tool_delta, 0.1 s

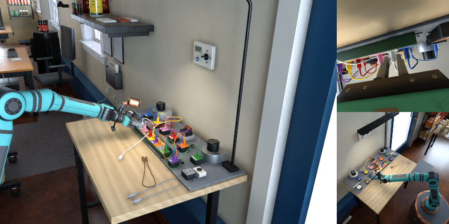R -152 739 1609, 82 46 34, -38 0 93, 21. Camera 802, 1 38 93, 100 -2 0

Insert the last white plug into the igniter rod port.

R489484469497506498500
